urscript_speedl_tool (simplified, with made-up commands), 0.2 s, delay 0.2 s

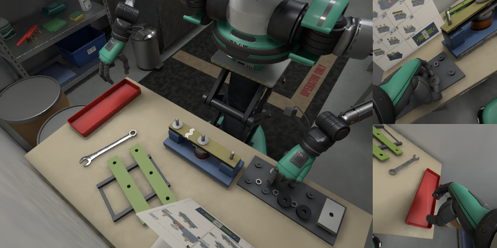R -272 589 670, 1 100 0, -75 0 -66, 54, tips 14 12 124, 24 82 125, 6 82 126, -10 40 66, -21 39 60. L 254 687 312, -12 99 11, 68 0 73, 16, tips 17 -26 106, 17 -68 108, 6 -45 63, -10 -43 56, -22 -42 51. Base. Camera 1542, -2 80 60, 100 3 0

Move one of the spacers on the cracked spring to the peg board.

right: speedl(in_tool([0.000, 0.000, 0.000, 0.00, 0.00, 0.00]), a=5)
right: rq_move(111)
right: set_thumb([0.000, 0.000, 0.000])
right: set_index([0.000, 0.000, 0.000])
right: set_middle([0.000, 0.000, 0.000])
right: set_ring([0.000, 0.000, 0.000])
right: set_little([0.000, 0.000, 0.000])
left: speedl(in_tool([0.000, 0.000, 0.000, 0.00, 0.00, 0.00]), a=5)
left: rq_move(213)
left: set_thumb([-0.001, 0.019, 0.009])
left: set_index([-0.005, -0.025, 0.005])
left: set_middle([0.000, 0.000, 0.000])
left: set_ring([0.000, 0.000, 0.000])
left: set_little([0.000, 0.000, 0.000])
set_base([0.000, 0.000, 0.00])
